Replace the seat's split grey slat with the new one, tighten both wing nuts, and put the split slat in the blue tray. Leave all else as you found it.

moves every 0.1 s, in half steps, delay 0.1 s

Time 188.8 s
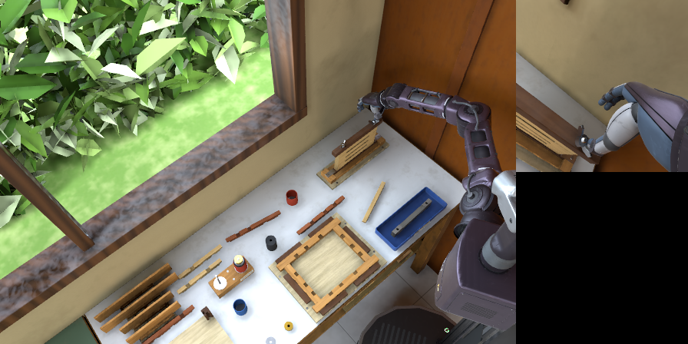C558 R567847520500600500438500579056t508507604i520575605m505576605r492534555l482532550e626781456

Rt512485499
R502498496t513485498
R507498510t514484498
R509500513t514485498
R506498502t511487497
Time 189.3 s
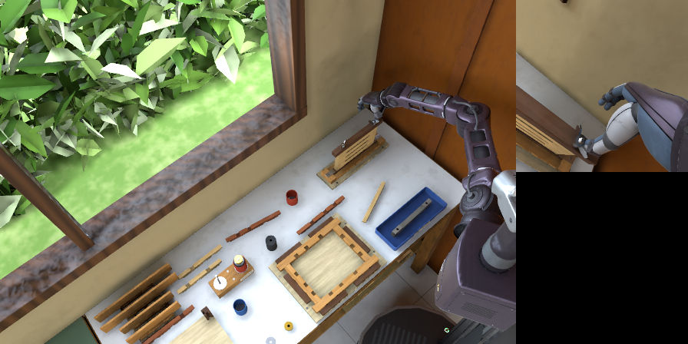C558 R567847522500600500438500579060t515503605i520575605m505576605r492534555l482532550e624783456

R503498484t507489497
R500498472t505490497
R496498466t505490498
R488498469t506489497
R486498475t507487497
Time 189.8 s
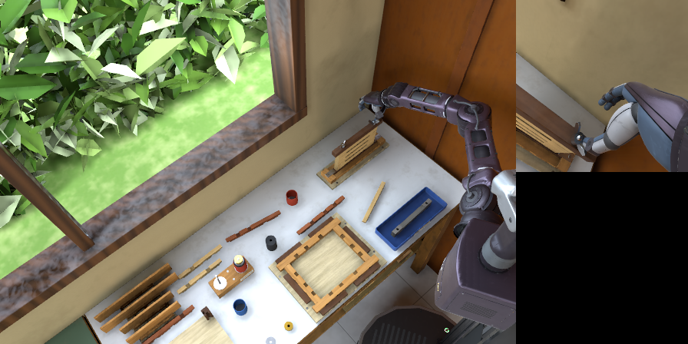C558 R568847521500600501439500579056t512507604i520575605m505576605r492534555l482532550e627781456

Rt507484497
Rt511483497
Rt511483497
Rt510484497
R497496490t509484498
